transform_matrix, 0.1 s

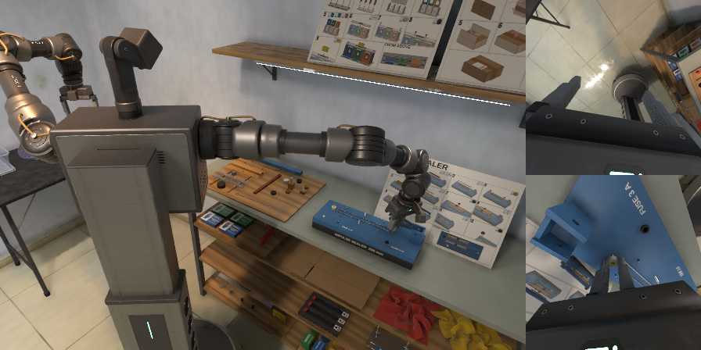R 99 -828 86, 19 8 -98, -37 93 0, 16. L 534 380 359, 0 0 -100, 0 -100 0, 110. Base. Camera -819 -331 864, 86 -2 -52, -3 -100 -1
right matrix: -0.909 -0.369 0.193 0.099 -0.362 0.929 0.075 -0.828 -0.208 -0.001 -0.978 0.086; gripper: 0.016
left matrix: 1.000 0.000 0.000 0.534 0.000 -1.000 0.000 0.380 0.000 0.000 -1.000 0.359; gripper: 0.110
base: 0.000 0.000 0.000

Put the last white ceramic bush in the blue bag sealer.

right matrix: -0.909 -0.369 0.193 0.099 -0.362 0.929 0.074 -0.828 -0.207 -0.003 -0.978 0.075; gripper: 0.013
base: 0.000 0.000 -0.001
